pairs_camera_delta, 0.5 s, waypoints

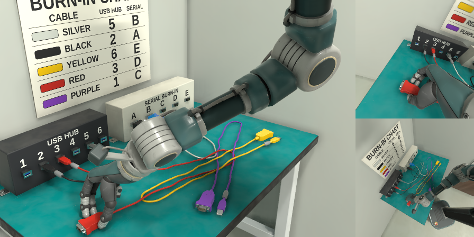R -165 196 726, -24 95 18, -67 -30 68, 29, tips 15 22 124, 24 68 126, 6 65 125, -10 40 66, -22 39 59. Base. Camera 486, 0 -92 -40

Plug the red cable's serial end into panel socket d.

position x=+1 y=+2 z=-1 rotation rx=-0.1 ry=+0.2 rz=-0.5 grip=-20 thumb thumb_x=+2 thumb_y=+23 thumb_z=-6 index index_x=-1 index_y=-11 index_z=-3 middle middle_x=-1 middle_y=-11 middle_z=-4 ring ring_x=+0 ring_y=+0 ring_z=-3 little little_x=+1 little_y=+1 little_z=-2
